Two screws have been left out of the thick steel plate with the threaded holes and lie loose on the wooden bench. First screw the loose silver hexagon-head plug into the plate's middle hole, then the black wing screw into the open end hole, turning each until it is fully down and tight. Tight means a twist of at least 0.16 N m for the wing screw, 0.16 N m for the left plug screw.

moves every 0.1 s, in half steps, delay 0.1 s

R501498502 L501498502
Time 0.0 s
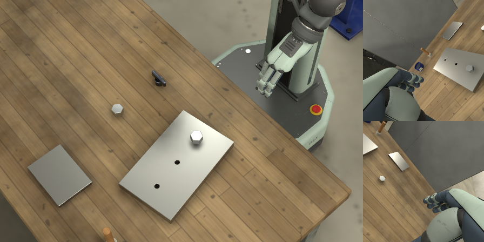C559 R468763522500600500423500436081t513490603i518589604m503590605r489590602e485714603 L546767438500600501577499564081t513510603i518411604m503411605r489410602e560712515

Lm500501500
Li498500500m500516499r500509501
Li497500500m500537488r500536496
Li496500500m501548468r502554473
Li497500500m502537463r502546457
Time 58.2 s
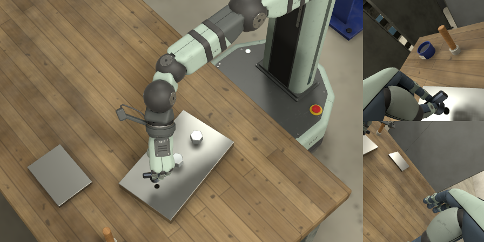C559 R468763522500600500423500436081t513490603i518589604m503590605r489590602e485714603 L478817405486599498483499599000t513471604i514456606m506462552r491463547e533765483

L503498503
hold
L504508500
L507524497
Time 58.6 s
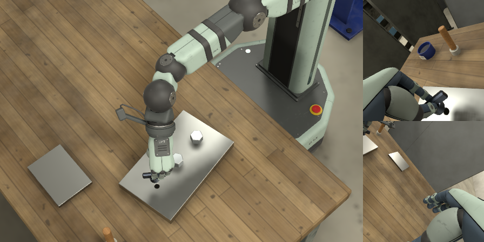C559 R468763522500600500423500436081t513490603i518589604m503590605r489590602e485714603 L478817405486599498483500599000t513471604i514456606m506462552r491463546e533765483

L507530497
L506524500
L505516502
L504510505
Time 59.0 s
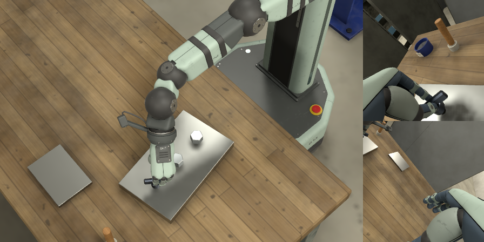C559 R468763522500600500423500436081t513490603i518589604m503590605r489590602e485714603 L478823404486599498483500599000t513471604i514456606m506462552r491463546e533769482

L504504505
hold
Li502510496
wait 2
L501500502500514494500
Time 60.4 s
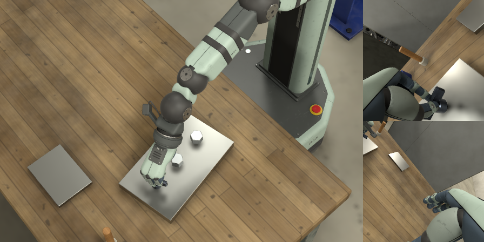C559 R468763523500600500423500436081t513490603i518589604m503590605r489590602e485714603 L478824404505599488559507580000t516471604i514456606m506462552r491463546e539755480

L501504508478580487500
L503504507478580489500
L503504507477580492500t498488496i502512496
L506504509474580495500
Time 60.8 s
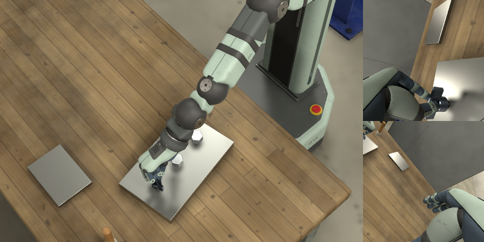C559 R468763523500600500423500436081t513490603i518589604m503590605r489590602e485714603 L478824405502595469595508531000t516471604i514455606m506462552r491463546e543753476

L507504508474576495500
L507502506479562496500
L506502504487544499500
L504502505494522500500
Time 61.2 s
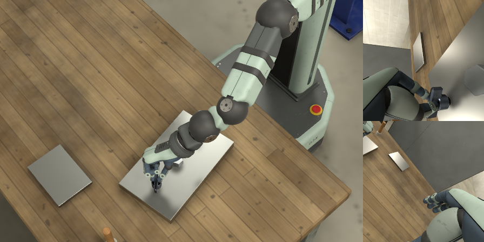C559 R468763522500600500423500436081t513490603i518589604m503590605r489590602e485714603 L478824406484588456597505475000t516471604i515456606m506462552r491463546e548758469

hold
Lt497488496i500512495
hold
L503502503499500498500t498491497i501509497
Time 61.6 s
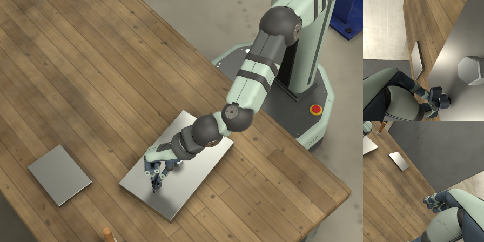C559 R469763522500600500423500436081t513490603i518589604m503590605r489590602e485714603 L478824406479587455594504466000t515471604i514456606m506462552r491463546e550761467

L503504503499500496500t500497499i501503499
L503506503498500494500t501501500i501500500
L506506504500500494500i501500500
L507506506500500494500t502501500i501499500
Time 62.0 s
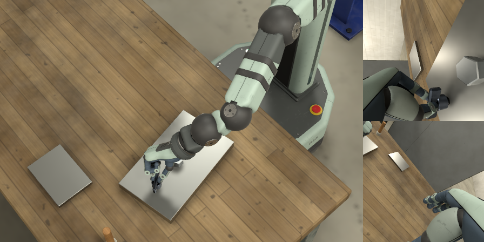C559 R468763522500600500423500436081t513490603i518589604m503590605r489590602e485714603 L478824406481587454594502465001t514472604i514454606m506462552r491463546e549761467

L507504508497500493500t501501500
L511502511497498493500t501504500i501497500
L514500514500498494500t500508500i500491499m500501503r500501502
L516500513500500494500t499510500i499485497m500502506r500501504
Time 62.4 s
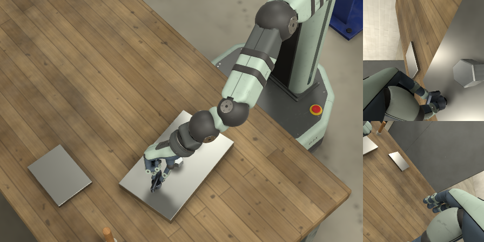C559 R468763522500600500423500436081t513490603i518589604m503590605r489590602e485714603 L479824407486587453594497466004t515474604i515453607m506462552r491463546e548759469

L518500508497500493500t498511500i498478495m500502506
L519496503497500493500t498511500i498482497m500501506r500501504
L517496504t498512500i498489500m500500504r501501504
L519498503t499510500i499496502m500499503r501501504
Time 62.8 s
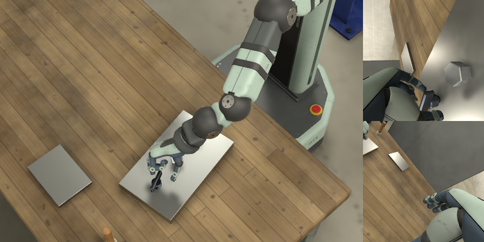C559 R469763522500600500423500436081t513490603i518589604m503590605r489590602e485714603 L483825408490587452593492465026t514487604i513431603m506464560r491465551e547755472

L520498501t499506500i500500502r500501504
L520496496t500502500m500500501r500501502
L521498494t500499500
L524498490500498500500t500497500
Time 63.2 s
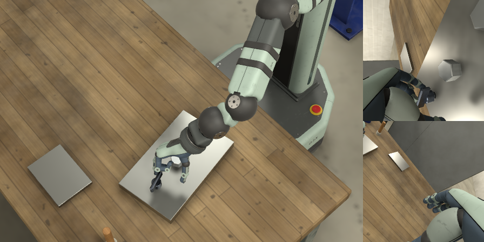C559 R468763522500600500423500436081t513490603i518589604m503590605r489590602e485714603 L487824408490587452593492465036t513494604i513428605m506463562r492466555e548753472

L523498489503486501500i500504500
L520498486505474502500
L510498483507470501500i500505500
L502498478509470501500
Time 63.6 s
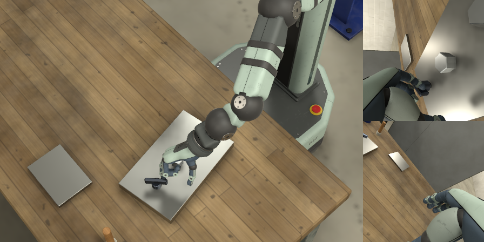C559 R468763522500600500423500436081t513490603i518589604m503590605r489590602e485714603 L491824405495588453597493477033t513491604i513428605m506464562r492466555e549751472

L489500477511470500500i499504500
L476500482510470503500
L467500494510470503500
L461498509512470502500i499497500
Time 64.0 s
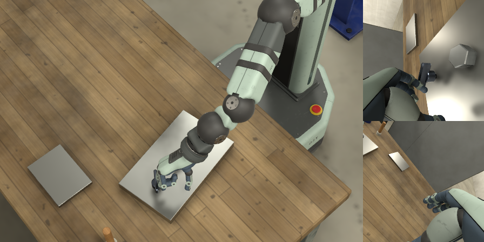C559 R469763522500600500423500436081t513490603i518589604m503590605r489590602e485714603 L488825400504592461600495500029t513491604i513436605m506464562r492466555e549754470

L463498526512470504500i499495500
L468500539510472504500i499493500
L480498547510472504500i500493500
L496498549513472506500
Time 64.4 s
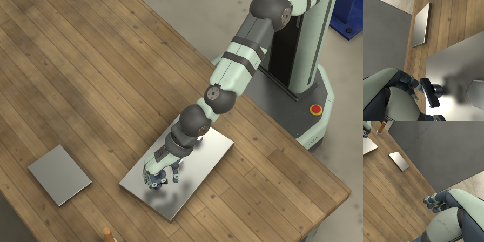C559 R468763522500600500423500436081t513490603i518589604m503590605r489590602e485714603 L481825405510595471597497523031t513491604i511432605m506464562r492466555e544755474

L514500546513472506500i501497500
L527498535513472506500
L533498519514470507500i502503501
L535500506514470507500i502505501
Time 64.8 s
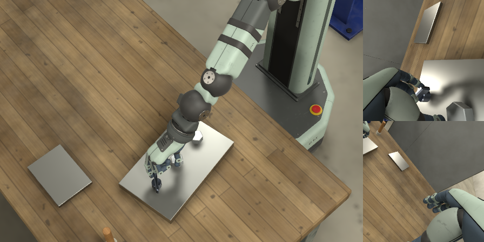C559 R468763523500600500423500436081t513490603i518589604m503590605r489590602e485714603 L484825414511598483590498543035t513491604i512424605m506464562r492466555e543746480

L532500489514472507500i501507501
L525500475513470510500i500508500
L511500468513470510500i499507500
L496498467513470510500i499504499
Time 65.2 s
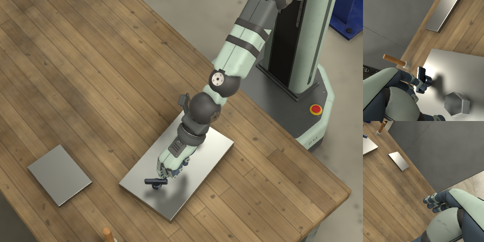C559 R468763523500600500423500436081t513490603i518589604m503590605r489590602e485714603 L489825411506600495578498563031t513491604i514431606m506464562r492466555e546744479

L482500471511470511500i498501499
L469502482510470513500i498498500
L461502498510470513500i498496500
L458500513510472513500i499494500
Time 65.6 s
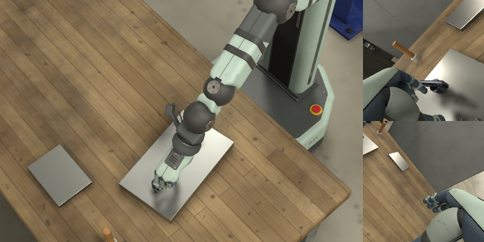C559 R469763522500600500423500436081t513490603i518589604m503590605r489590602e485714603 L484825406497600504561498579029t513491604i512435605m506464562r492466555e546750475

L463500526510472513500i500494500
L472498537508472514500
L487496544507472512500i501497500
L501496545505472513500i502500500
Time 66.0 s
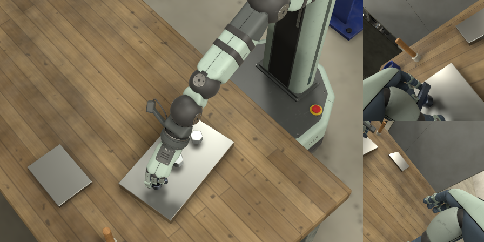C559 R468763522500600500423500436081t513490603i518589604m503590605r489590602e485714603 L477826411485598509542497591033t513491604i511427605m506464562r492466555e543751477

L516498539506472515500i502503501
L526498528506472515500i502506501
L533500513505472513500i501508501
L535500497504470511500i500508500
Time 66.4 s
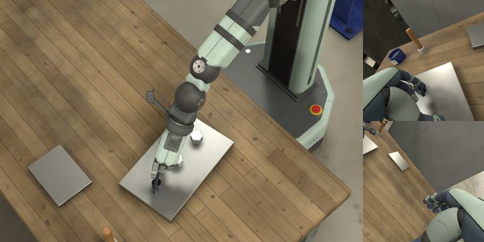C559 R468763523500600500423500436081t513490603i518589604m503590605r489590602e485714604 L480825418473596509522497598033t513491604i514426606m506464562r492466555e544743481

L529500480503470512500i499506500
L519502471503470512500
L501504465503470512500i498500500
R500500500 L487502467503470512500i498497500
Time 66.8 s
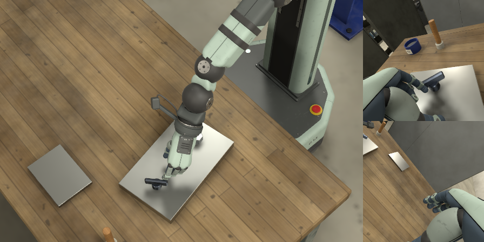C559 R469763523500600500423500436081t513490603i518589604m503590605r489590602e485714603 L484825413462593504499496600029t513491604i514436606m506464562r492466555e547742479

L477502475502470510500i498495499
L471500486502472510500i499494499
L473498496500484506500i499493500
L481496501
